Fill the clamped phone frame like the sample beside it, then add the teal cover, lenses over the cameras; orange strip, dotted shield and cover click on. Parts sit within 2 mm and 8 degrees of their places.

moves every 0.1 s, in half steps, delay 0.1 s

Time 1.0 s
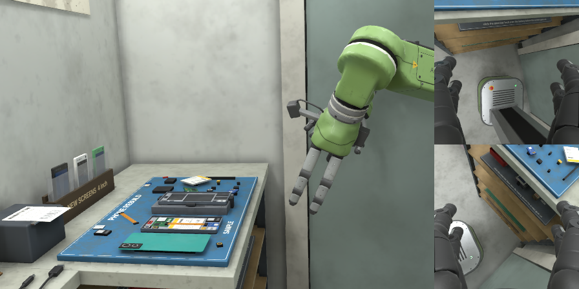C511 R572561534438572468440483578126t518426647i518574647m482574647r482426647e675527513 L540561445477583550541462583126t518574647i518426647m482426647r482574647e623520447

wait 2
Re500498500 Le497512499
hold
R502478499 L490492513e495514493
R502442499 L472478536e486516482
R500438500 L459470551e478510475
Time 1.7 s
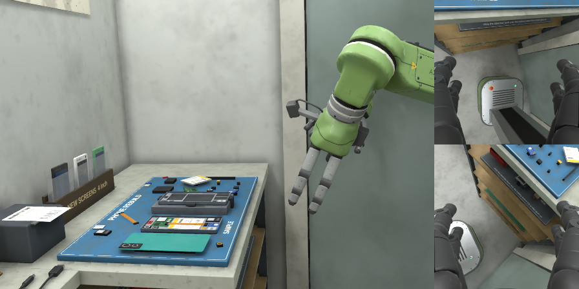C511 R572559534438572468440483578126t518426647i518574647m482574647r482426647e675527513 L540561446477583550541462583126t518574647i518426647m482426647r482574647e623522447

R500466500 L454466555e470502476
R500500500500500500500 L500500500500500500500
hold
hold
hold
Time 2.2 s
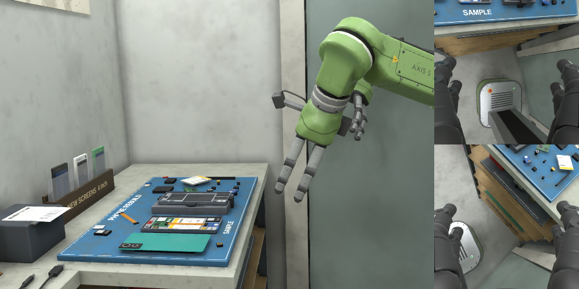C511 R572552534438572468440483578126t518426647i518574647m482574647r482426647e674527514 L535557451477584550541462583126t518574647i518426647m482426647r482574647e620523444

hold
R498500501 L499500503
R491502504502498495500 L488500512496498500500
R478502510504498489500 L470500526490496498500
R500500500500500500500 L502500499500500500500
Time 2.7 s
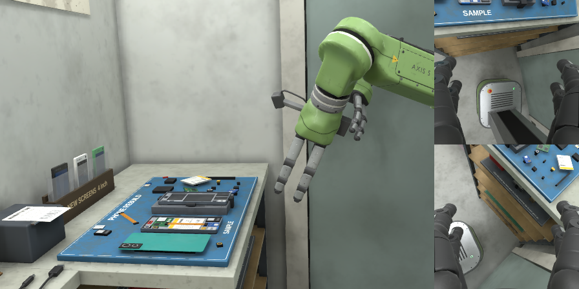C511 R572552535438572468440483578126t518426647i518574647m482574647r482426647e674527514 L535557451477584550541462583126t518574647i518426647m482426647r482574647e620523444

hold
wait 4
R496506502500498496500
R487516501501494487500
R477526503500488476500
R467528510503486468500
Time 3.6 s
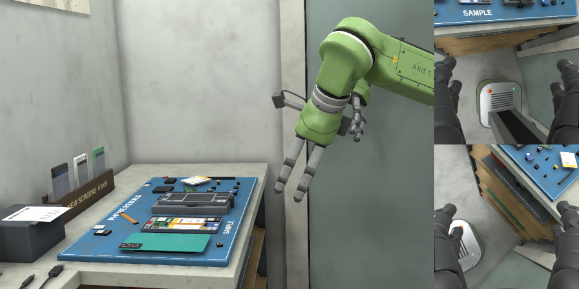C511 R572553535440573468439484578126t518426647i518574647m482574647r482426647e671528516 L535557451477583550541462583126t518574647i518426647m482426647r482574647e620523444

R457522517510486463500
R448510521515488460500
R446494521521490463500 L500500500
R448480521524492470500
R457472517523494479500
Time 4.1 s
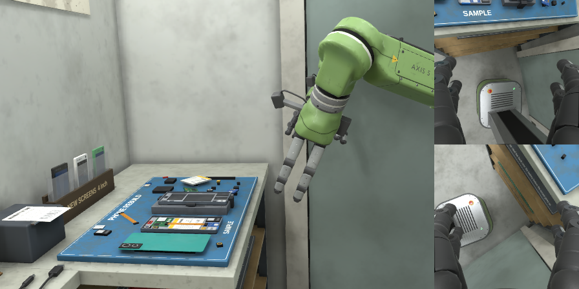C511 R561559539472591471428500569126t518426647i518574647m482574647r482426647e645528531 L535557451477584550541462583126t518574647i518426647m482426647r482574647e620523444

R471476513518496486500
R485484506510500493500
R496492502504500498500
hold
hold
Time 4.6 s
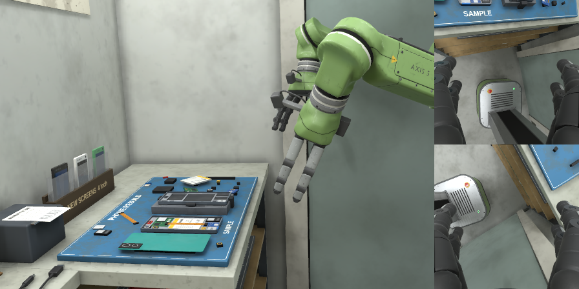C511 R554554542484597482426500567126t518426647i518574647m482574647r482426647e632523534 L535557451477583550541462583126t518574647i518426647m482426647r482574647e620523444

hold
hold
L499502503497500497500
L495506509492498492500
L504498498500500500500
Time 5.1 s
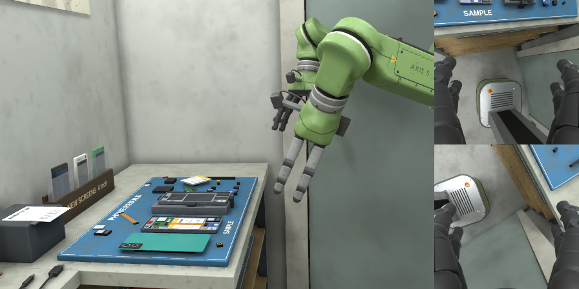C511 R554554542484597482426500567126t518426647i518574647m482574647r482426647e632523534 L534558451477584550540462583126t518574647i518426647m482426647r482574647e620523444

hold
hold
L502500499
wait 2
L498500501
L489504500497498497500
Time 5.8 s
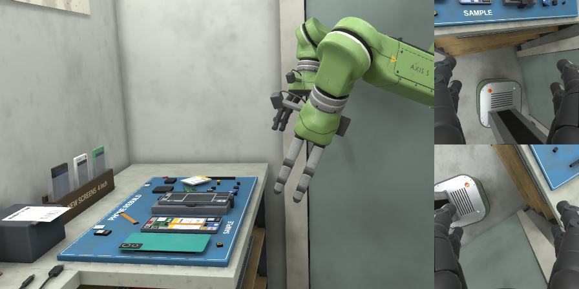C511 R554554542484597482426500567126t518426647i518574647m482574647r482426647e632523534 L534558451477584550540462583126t518574647i518426647m482426647r482574647e620523444

L475506502495496493500e470510487
L459508507492496492500
L447508513490496491500
L435504520490494491500
L426498526488490492500
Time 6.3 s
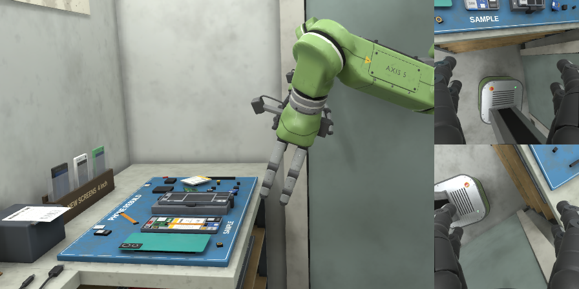C511 R554554542484597482426500567126t518426647i518574647m482574647r482426647e632524534 L526560452481588544536464586126t518574647i518426647m482426647r482574647e611525440

L425490533487490495500
L428484540488490497500
L436480543490490498500
L448478540493492499500
L462480532496494500500
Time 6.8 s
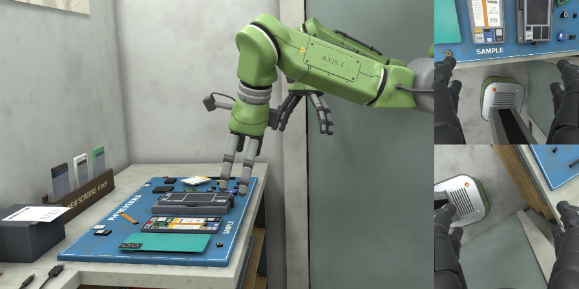C511 R553554542484597482426500567126t518426647i518574647m482574647r482426647e632524534 L508558460483593534527471592126t518574647i518426647m482426647r482574647e591522440

L478486520496496502500
L492494508
L501498502
hold
hold
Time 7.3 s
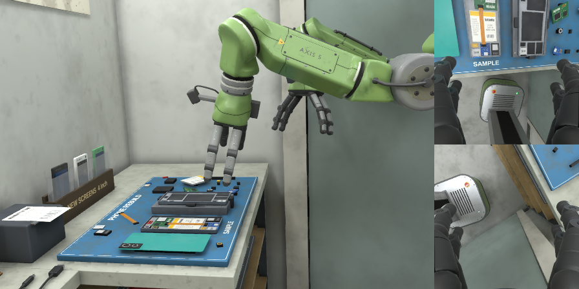C511 R554554542484597482426500567126t518426647i518574647m482574647r482426647e632524534 L500555466482594530523475594126t518574647i518426647m482426647r482574647e585520441

hold
hold
hold
L504496500
hold
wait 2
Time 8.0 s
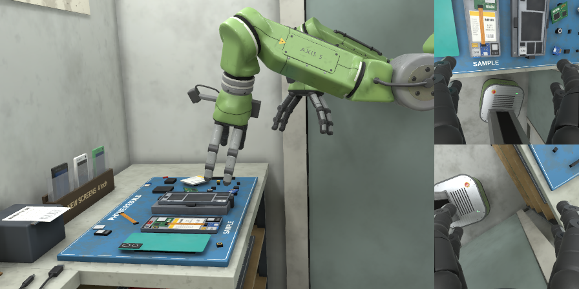C511 R554554542484597482426500567126t518426647i518574647m482574647r482426647e632524534 L500555466482594530524475594126t518574647i518426647m482426647r482574647e585520441

B502501501
B508504505
B518510512
B528517519
B536522524
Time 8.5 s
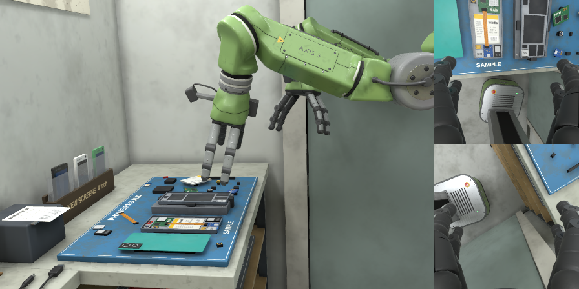C511 R550554540483597481424500565126t518426647i518574647m482574647r482426647e627524534 L498554463481594529522475594126t518574647i518426647m482426647r482574647e581520440

B542525528
B547528531
B549530533
B548529533
B545527531
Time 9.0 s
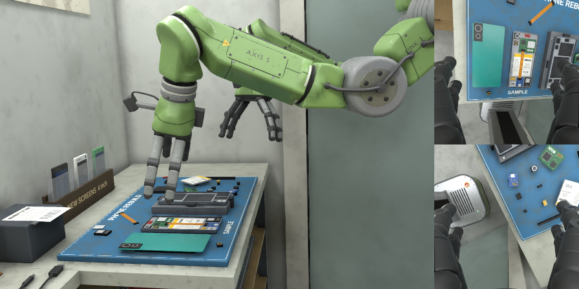C511 R513554524486597480418500557126t518426647i518574647m482574647r482426647e593524527 L471555442479594527511475596126t518574647i518426647m482426647r482574647e558520429

B541524527
B534520523
B526515518
B516510511
B506504504
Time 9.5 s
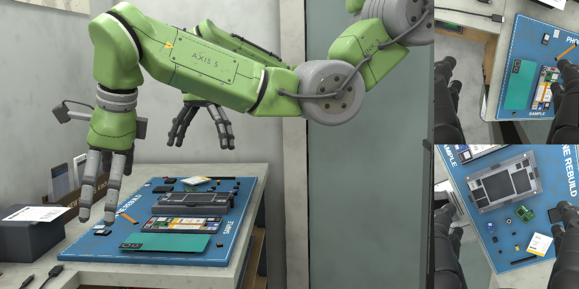C511 R485554507489597479412500548126t518426647i518574647m482574647r482426647e564524518 L450556421476594525501474597126t518574647i518426647m482426647r482574647e539520417

hold
hold
hold
hold
hold
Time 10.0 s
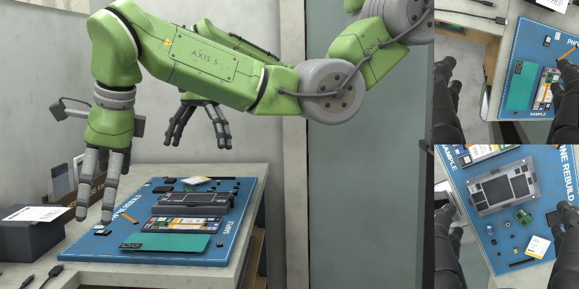C511 R485554506488597478412500547126t518426647i518574647m482574647r482426647e562524517 L451554420475594525501475597126t518574647i518426647m482426647r482574647e538520416

hold
hold
hold
hold
hold
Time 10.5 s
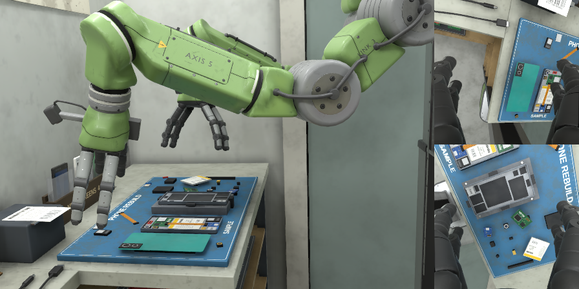C511 R483554506489597479412500547126t518426647i518574647m482574647r482426647e562524517 L449555420476594525501474597126t518574647i518426647m482426647r482574647e538520416

R501504502 L501504502
R500518500e498518501 L500518500e497518499
R500534500e498534501 L500534500e498534501
R500546500e500544500 L502546499e500544500
R503546501e500544500 L503546501e500544500
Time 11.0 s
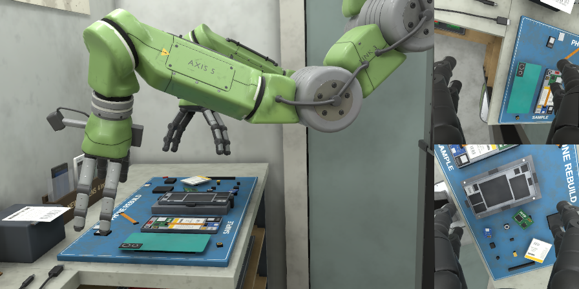C511 R483558506489597479412500547126t518426647i518574647m482574647r482426647e562528517 L450559420476594525501475597126t518574647i518426647m482426647r482574647e538524416

R504542500e500544500 L504542500e500544500
R503530501e496538500 L503528501e496538500
L503512501
hold
hold
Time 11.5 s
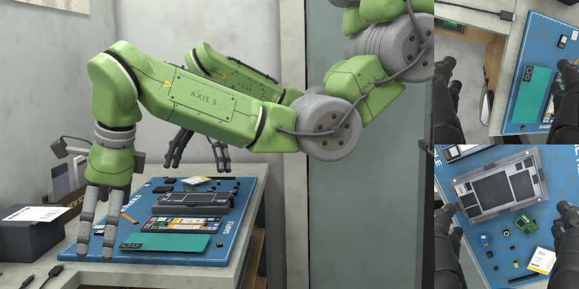C511 R483568506488597478412500547126t518426647i518574647m482574647r482426647e561537517 L450568420476594525501475597126t518574647i518426647m482426647r482574647e538533416

hold
hold
hold
R502500499
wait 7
R497502512500496500500t500503500i500497500m500497500r500503500
R490506526500490500500t500508500i500492500m500492500r500508500
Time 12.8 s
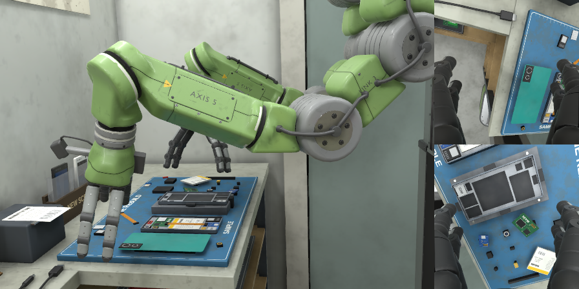C511 R483568506488597479412500547126t518426647i518574647m482574647r482426647e561537517 L450569420476594525501475597126t518574647i518426647m482426647r482574647e538533416

R482514543502484499500t500512500i500488500m500488500r500512500
R475518557503480501500t500510500i500489500m500489500r500511500
R470520566503478501500t500508500i500489500m500489500r500511500
R471520567503476501500t500506500i500489500m500489500r500511500
R470518566504476500500t500505500i500489500m500489500r500511500
